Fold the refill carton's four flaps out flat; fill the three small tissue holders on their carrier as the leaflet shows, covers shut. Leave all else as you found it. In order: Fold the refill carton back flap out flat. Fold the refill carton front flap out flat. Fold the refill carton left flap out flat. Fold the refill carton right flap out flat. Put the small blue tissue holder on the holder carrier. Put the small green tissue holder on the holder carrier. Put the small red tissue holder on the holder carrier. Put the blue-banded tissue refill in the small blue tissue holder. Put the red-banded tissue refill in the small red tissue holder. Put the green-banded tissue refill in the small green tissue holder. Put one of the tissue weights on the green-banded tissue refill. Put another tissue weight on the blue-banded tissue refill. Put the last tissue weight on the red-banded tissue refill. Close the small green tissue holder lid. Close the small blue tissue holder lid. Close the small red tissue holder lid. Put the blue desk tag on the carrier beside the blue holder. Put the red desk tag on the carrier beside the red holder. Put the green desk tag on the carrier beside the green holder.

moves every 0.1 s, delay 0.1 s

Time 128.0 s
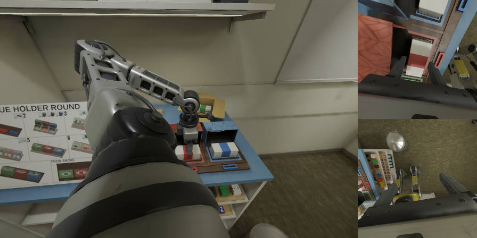C536 R587514199500600500531500405110e555481138 L509597342501600500508500400058e441515340 E572535

L500473500500500501500
L499491499
hold
hold
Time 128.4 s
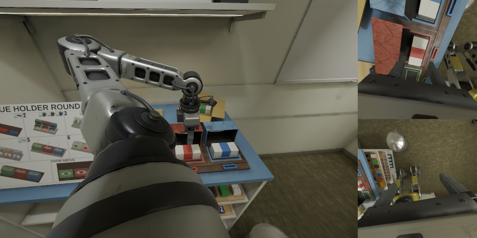C536 R587514199500600500531500405110e555481138 L509587342500600500508500400058e439514338 E572535

B501500500
B509500496
B523500488
B539499481
B550499476
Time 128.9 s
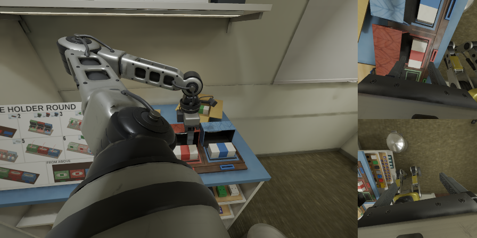C536 R587513199500600500531500405110e557481138 L509587342501600500508500400058e443514340 E572535

L502500500 B553499475
L501500500 B549499476
B540499480
B526499487
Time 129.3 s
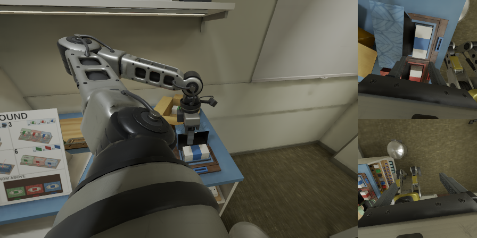C536 R587514199500600500531500405110e556481138 L509587342500600500508500400058e441514339 E572535

hold
hold
hold
hold
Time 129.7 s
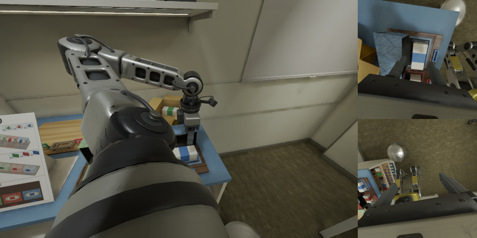C536 R587514199500600500531500405110e555481138 L509587342500600500508500400058e439514339 E572535

hold
hold
L499499503
L494498522502503502500
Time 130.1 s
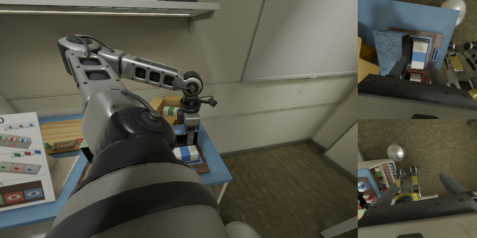C536 R587514199500600500531500405110e555481138 L509587342500600500508500400058e439514338 E572535

L488496541504506504500
L485496550505507505500
L486496551505507505500
L487498551504506504500
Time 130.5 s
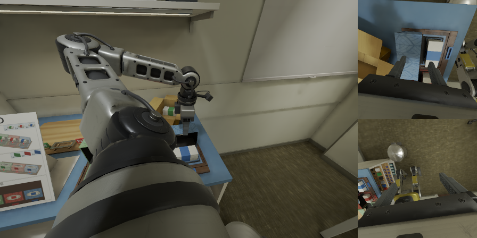C536 R587514199500600500531500405110e555481138 L504586359495600506499506400058e440513339 E572535

L487500551504505503500e505506506
L487500551504504503500
L487500551504504503500
L488502551503504502500
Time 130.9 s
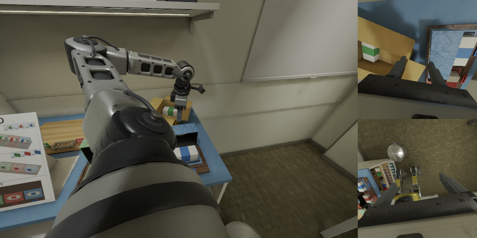C536 R587514199500600500531500405110e555481138 L499585382491599511492511401058e443516342 E572535

L488504551503503502500
L488505551503503502500
L489506551503503502500
L489506551504503502500
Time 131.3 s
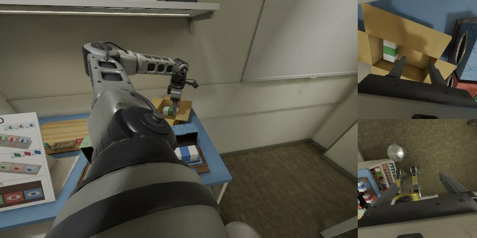C536 R587514199500600500531500405110e555481138 L493587404488598515486514402058e450521347 E572535

L489506551504503502500
L489506550503503501500
L490506547503503501500
L494504530
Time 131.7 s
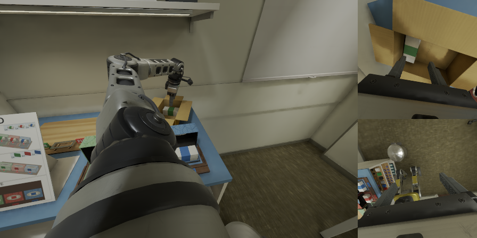C536 R587514199500600500531500405110e555481138 L488589426487597519481517403058e462531353 E572535

hold
L500499502
hold
L500502500
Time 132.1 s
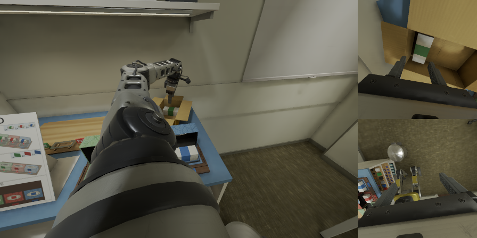C536 R587514199500600500531500405110e555481138 L487590431487597521480518404058e464533354 E572535

L501513500501500501500
L501526500
L501533500
L500532501
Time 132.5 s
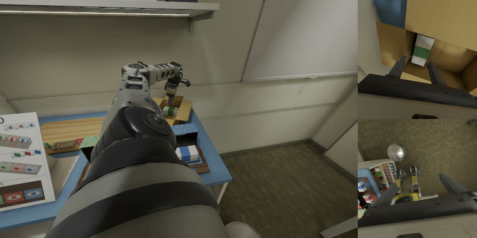C536 R587514199500600500531500405110e555481138 L488598431486597522480519404058e465534354 E572535

L500529500
L500524499
L499515494496500501500
L498507489491500502496
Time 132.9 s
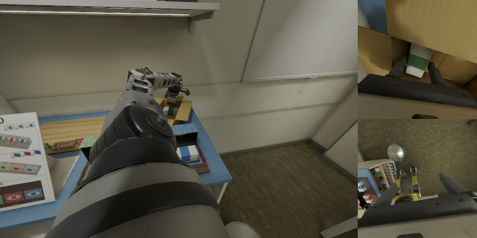C536 R587514199500600500531500405110e555481138 L487609431486597521480518404058e468538355 E572535

L498503486488500502500
L498503486488500502500
L499502491493500501500
L499501496497500501500
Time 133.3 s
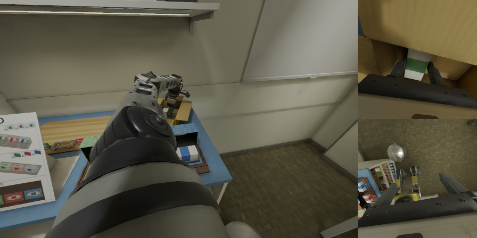C536 R587514199500600500531500405110e555481138 L486611425483598505480502402054e473542355 E572535

hold
L500500500500500500488
hold
hold
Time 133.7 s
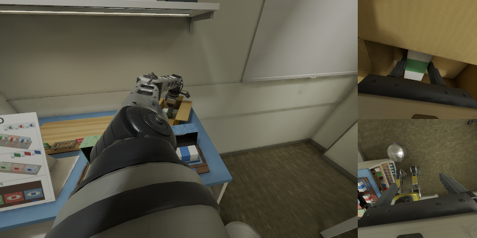C536 R587514199500600500531500405110e555481138 L486611425483598504480501402048e473542355 E572535

hold
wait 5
L499500500
hold
hold
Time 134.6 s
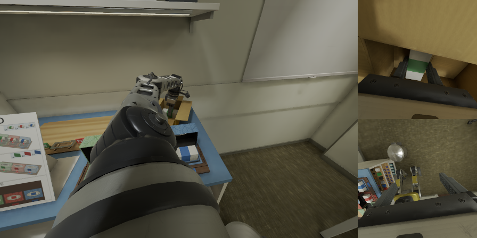C536 R587514199500600500531500405110e555481138 L486611425483598504480501402045e473542355 E572535

hold
L500483500
L500465500
L499457500
L500458500
